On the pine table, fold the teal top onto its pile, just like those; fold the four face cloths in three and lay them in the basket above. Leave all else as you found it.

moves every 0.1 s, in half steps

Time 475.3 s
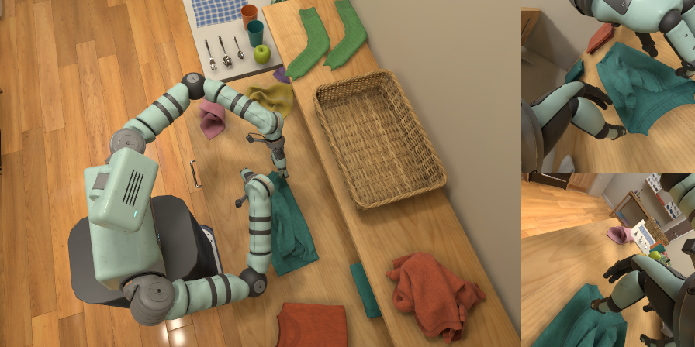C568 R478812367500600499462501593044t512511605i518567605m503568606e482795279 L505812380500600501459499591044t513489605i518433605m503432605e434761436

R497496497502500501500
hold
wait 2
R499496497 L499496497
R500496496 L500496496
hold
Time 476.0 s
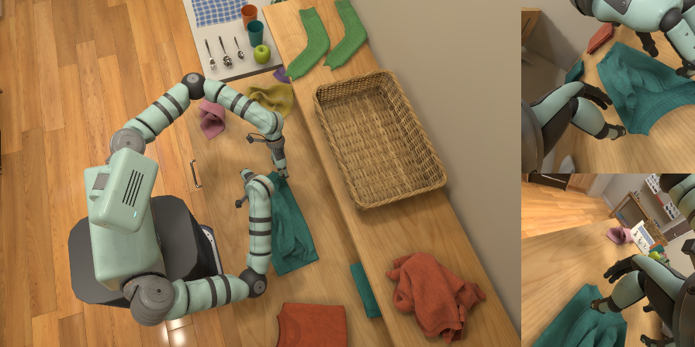C568 R478812366500600500462500593044t512511605i518567605m503568606e482795279 L505812380500600501459499591044t513489605i518433605m503432605e434761436

hold
R499498497
hold
R497504503498500499500t501504500i500495500m500494500 L498504499498500499500t500495500i500505500m500505500
R493518510493500497500 L498518504493502497500
R491528514491500496500t501505500 L499528506489504495500t500498500i500501500m501500500
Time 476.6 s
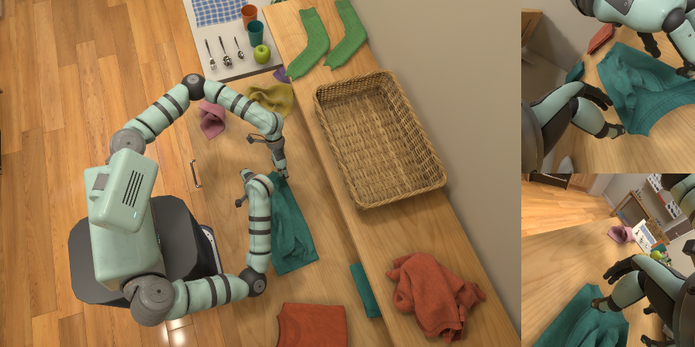C568 R477815367501600497462503593037t513514605i518564605m503563606e481795280 L505814380501600498459502591037t513486605i518436605m503436605e433763436

R492530518489500495500t500506499i500496499m500498499e487508527 L498532508489504495500t500493499i500503500m500501500
R492532518489500495500t500502500i500499500 L498532508489502495500t500498500i500501500m500502500
R491530514491500496500 L499532506491502496500t500493499i500505500
R494526508t500499500m500501500e500494509 L499528502495502497500t500501500i499500500
R495522502499500497500e504492500 L498524499t500502500i500499500
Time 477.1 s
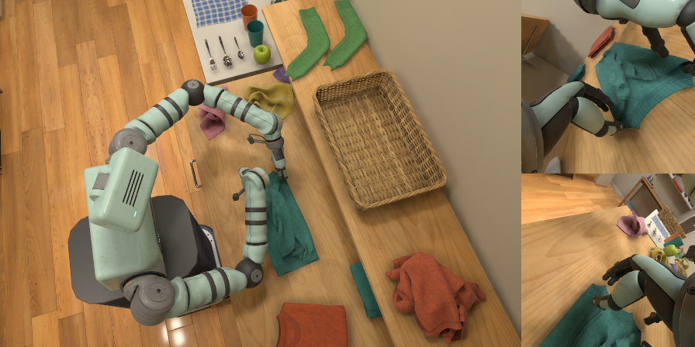C568 R476824371504599489462512592032t513517605i518562605m503562605e479796286 L506823382504599489462512592029t513480604i518440605m504438605e431772436

R499520497e502500496 L499518497
R499516497 L499516497501500498500
R499514497 L498512499
R498510499 L498508499
R498506499 L497506497500500500500
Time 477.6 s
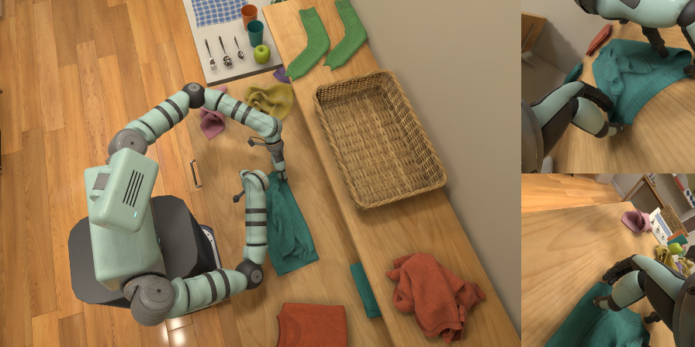C568 R476829371505599488463513592032t513517605i518562605m503562605e479797285 L506828382505599489462512592033t513483604i518438605m504438605e431775436

R499504497 L497504497
Rm500501501
Ri500501500
hold
Ri500502500
Rm501502501
Rt500505500i500496500m500496501 L499500497t500495500i500505500m500505500
R501504494 L501500494
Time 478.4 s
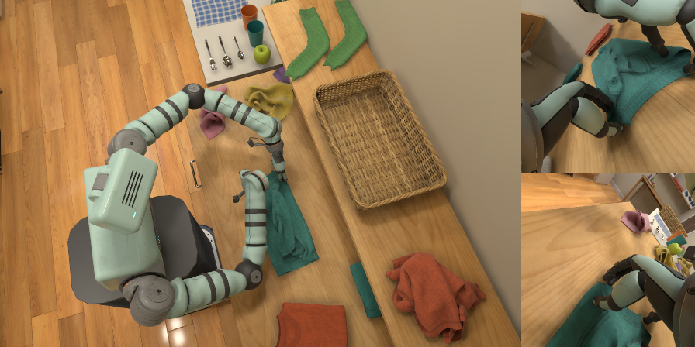C568 R476829372505599489463512592031t513517605i518561605m503560605e479798285 L506829382505599489462512592031t513483604i518439605m503439605e431775436

R502504492t500505500m500496501 L502500492i500506500m500505500
Rt500505500i500496500m500496500 L502500492t500495500i500506500m500505500
R502504492t500505500i500496500m500496500 L502500490i500506500m500505500
R502504490t500505500m500496501 L502500490t500496500i500506500m500505500
R502504490t500505500i500496501m500496501 L502502492t500495500i500506500m500505500
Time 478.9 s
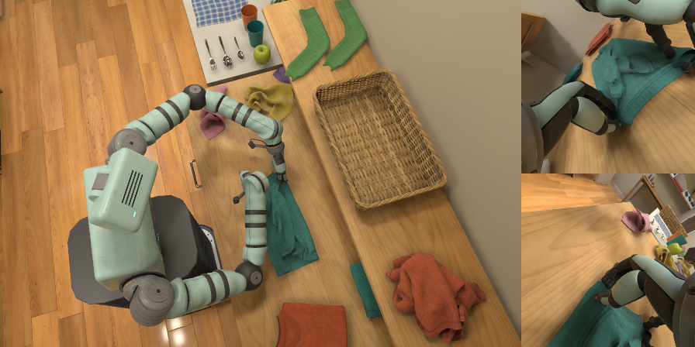C568 R476829371505599489463512592018t513524605i518556605m503553605e479798284 L507829380505599489462512592017t513477605i518448606m504447605e432775435

R504504491t500506499i500496500m500496500 L502502492t500495500i500506500m500505500
R504504491t500506500i500495500m500495500 L502502492t500494499i500507499m500505500
Rt500506500i500493500m500495500 L502502492t500494499i500507499m500505500
R502504492t500506500m500495500 L502502492t500494500i500507499m500505500
R502504492t500507500i500494500m500494500 L501502494i500506499m500505500
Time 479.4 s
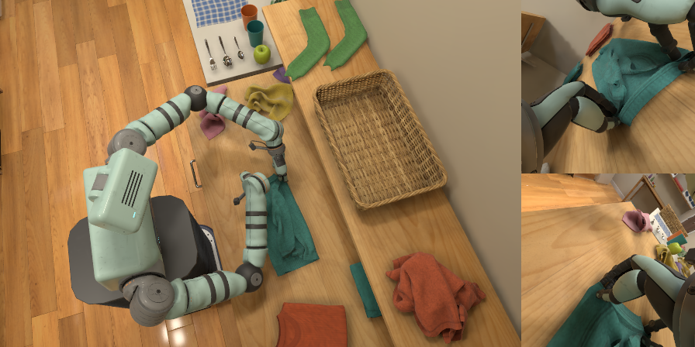C568 R476829370505599489462512592007t512529605i518550606m503548606e479798283 L507829379505599489462512592006t513473605i518455606m504453605e433776434

R503504493t501508499i500493499m500494499 L500504496t500499500i500506499m500505500
Rt501505499i500493499m500494499 L500504496m500505500
Rt501503499i500493499m500499499 Lt500490497i499503499m500502499
Ri500493498 Lt501478493i498509496m500505497
Rt501506499i499497499m501498499 Lt503469488i498514493m501508496
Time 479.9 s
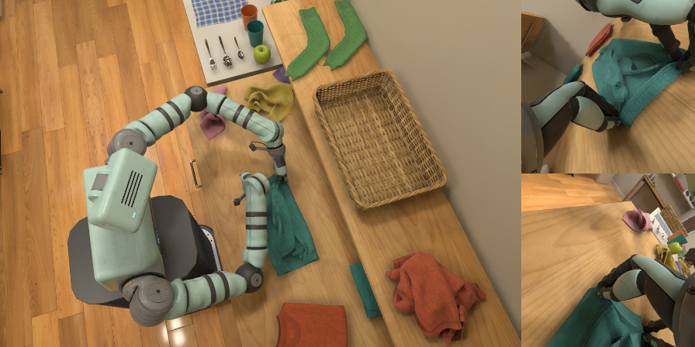C568 R477829369505599489463512592000t512531606i519543606m503545606e479798283 L507829378505599489462512592001t513473605i517460605m503457605e433776433

Rt502516495i498493497m501494498 Lt504468485i498517491m501508495
Rt503525490i498486494m501490496 Lt504469486
Rt504531485i498481491m501488494 Lm500507496
hold
Ri500482491
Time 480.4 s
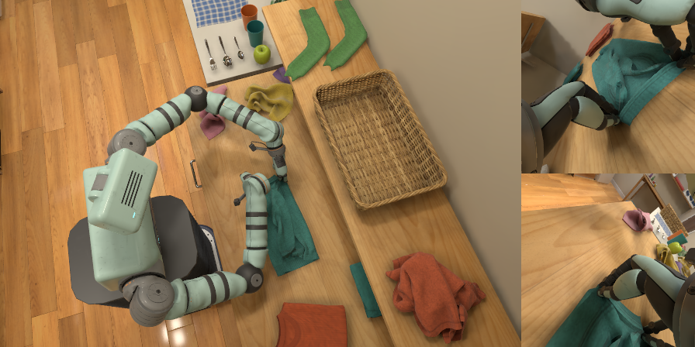C568 R477829369505599489463513592000t513532606i517542605m507544606e479798283 L507829378505599489462512592000t513470605i518459605m504459604e433776433

Lt503470486
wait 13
L498502499
R499492497501500503500 L498492499
R500480496503500503500 L499480497
R501470494504500502500 L501470494e507478499
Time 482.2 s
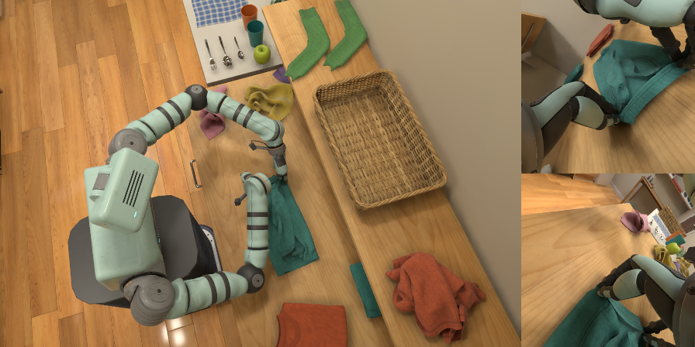C568 R477827369504599490462511592000t513532606i517542605m507543606e480797282 L508826378505599489462512592000t513470605i518458605m504460604e433775434

R500466491504500500500 L500464491502498501500t503470486m500506497e509474500
R501464489504500502500 L499464488
R501464487505500503500 L501466487
R504466486505500503500 L504464486
R505466485505500503500 L503466484502498501500
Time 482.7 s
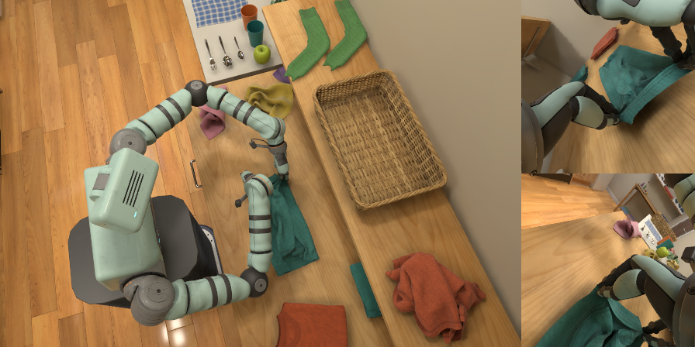C568 R478818366502600494462506592000t513532606i517542605m507543606e483794279 L508817375504599490461511592000t513469605i518458605m505460604e435769434

R507464481505500503500 L505464480
R507464475504500502500 L506464477
R509466471504500502500 L506464472502500501500
R511466467505500503500 L510464469502498501500
R511466466505500503500e505498469 L511468467
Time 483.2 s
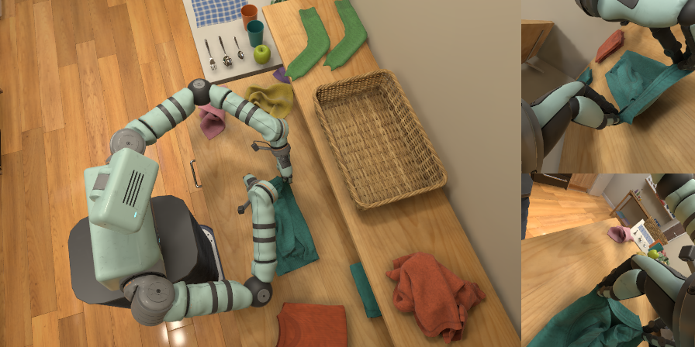C568 R480809360501600499462502593000t513532606i517542605m507543606e486791272 L511809369504600492460509591000t513469605i518458605m505460604e439763431

R512470464505500503500 L511470466
R510474463505500503500 L511472466502498501500
R511478461505500503500 L512476464
R514480460505500503500 L511478461
R515478458505500503500 L512480459503500499500
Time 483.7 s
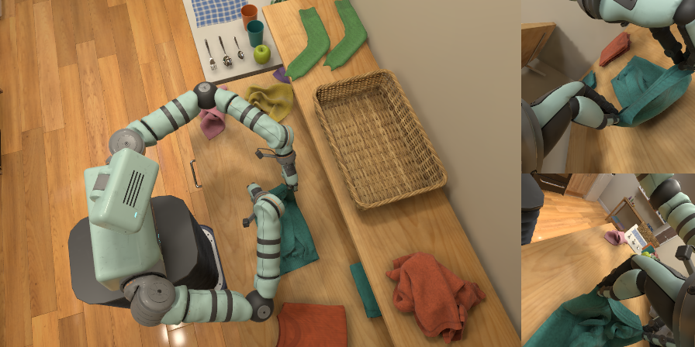C568 R484803350499600504463495593000t513532605i517542605m507543606e487790262 L514802360503600492459508591000t513469605i518458605m505460604e445759425

R516480457504500502500 L514482460503498499500e526484468
R514484456504500502500 L513482458
R513486458505498503500 L513484458500498500500
R515488458505498504500 L514488460502498501500
R515492458503500503500e489508466 L514492460
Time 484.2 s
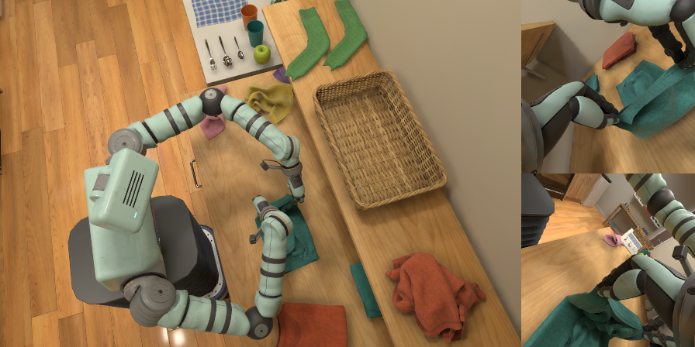C568 R489799337496599510462490592000t513532605i517542605m507543606e486789250 L519799347503600495458506590000t513469605i518458606m505460604e451755417

R515496458504500502500 L511496461
R513498462505500503500 L511496461
R510500463504500502500 L510498463502498501500
R510500463504500502500 L511500466
R512500464504500502500 L511502467501498498500
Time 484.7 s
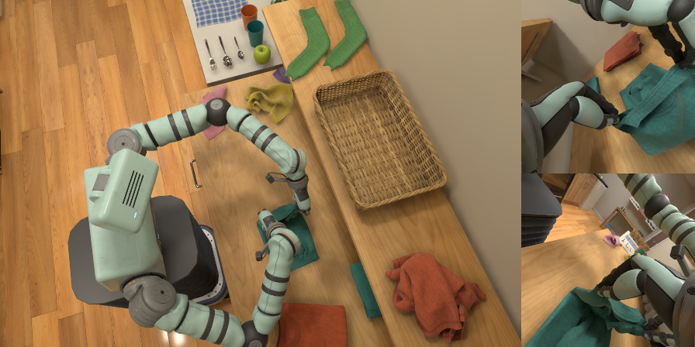C568 R493799326494599514463485592000t513532605i517542605m507543606e482791241 L523799337502600496457505590000t513469605i518458606m505460604e456755407

R511502466504500502500 L510502469501498498500
R511504467504500502500 L510502469
R509506471504500502500 L507504470
R508506473504500502500 L506506472
R508506473 L507506475502498501500
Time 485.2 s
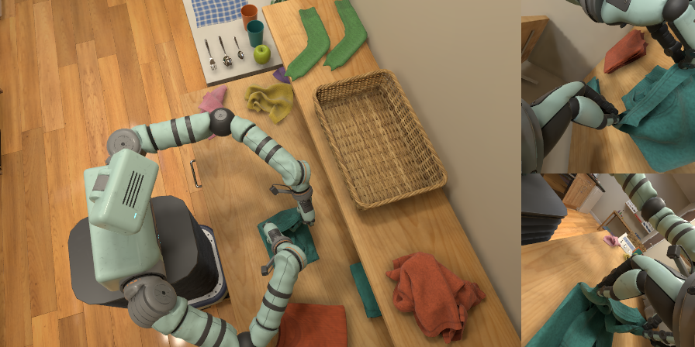C568 R496801318493598518463481591000t513532605i517542605m507543606e478793233 L526801329502600496456504590000t513469605i518458606m505460604e459756398

R509504476502500501500 L506504478
R504502486 L501500487
L499498497
hold
hold
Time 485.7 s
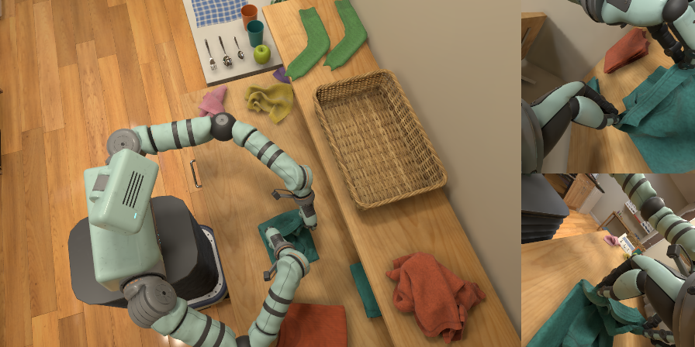C568 R497802315492598519463480591000t513532605i517542605m507543606e477793231 L527802326502600497455503589000t513469605i518458606m505460604e460757394

hold
hold
R497498503
L496496505
R497496503
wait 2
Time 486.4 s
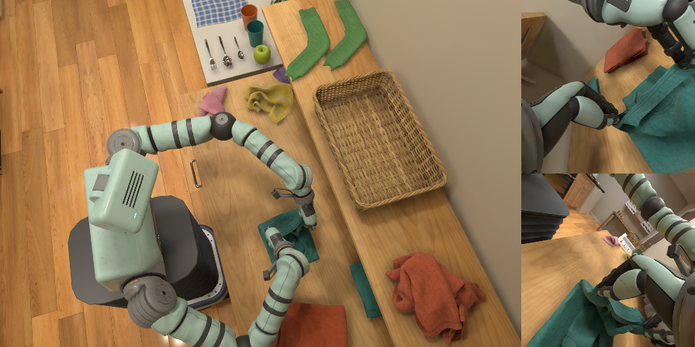C568 R497802316492598519463480591000t513532605i517542605m507543606e477793231 L527802327502600497455503589000t513469605i518458606m505460604e460757395

hold
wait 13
R500502491502500501500 L500502491
R504508482e488514492 L504508482
R506510477504500502500 L506512478
R506512477 L506512477
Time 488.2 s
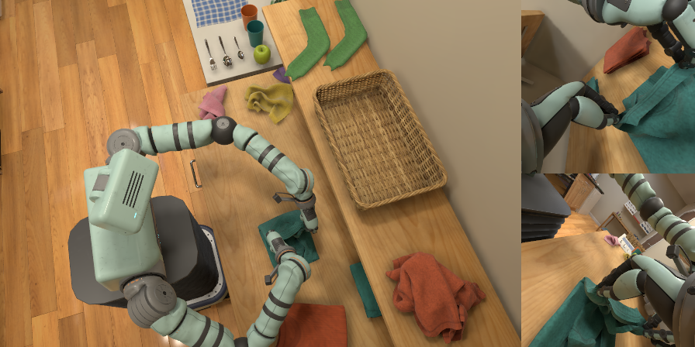C568 R498804312491598520463478590000t513532605i517542605m507543606e474795229 L528804323501600497455503589000t513469605i518458606m505460604e461758391

R505516474504500502500 L506514477
R505518474504500500500 L506518478503498499500
R506520477506500501500 L506520478
R506522478505500503500 L506520478
R506524478505500503500 L504522482502500501500
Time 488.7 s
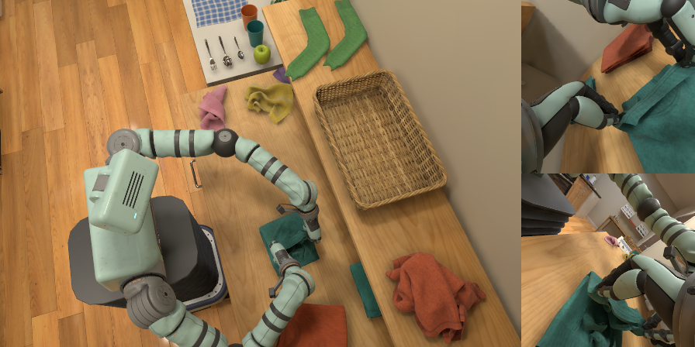C568 R501810305490596525464473589000t513532605i517542605m507543606e469799225 L531810317501600498455502589000t513469605i518458606m505460604e462761381

R505524480505500503500 L503524484502498501500
R503526484505500503500 L502524486
R504526486505500503500 L503524488
R503526488505500503500 L502524490502498501500
R502526490505500503500 L500522491
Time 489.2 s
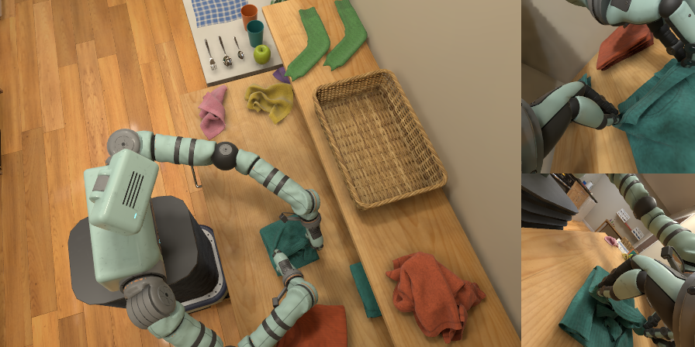C568 R502818301487594531464467587000t513532605i517542605m507543606e464803224 L533818313500600499453501589000t513469605i518458606m505460604e462766372

R500524491505500503500 L499520493
R499520493504500500500 L497518497501498498500
R499510497503500499500 L496508500
L496500500
hold
